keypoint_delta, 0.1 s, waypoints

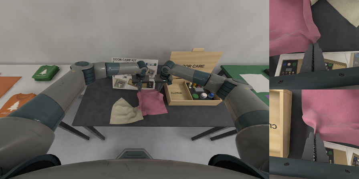R 213 667 520, -3 100 7, -100 -2 -3, 3. L 42 666 516, -1 100 7, -100 0 -2, 2. Base. Head 0 52. Camera 772, 0 79 61, 100 0 0

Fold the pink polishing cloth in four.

R515503429478494542470489538 L502501421500494537491494539 B500500500 E501500
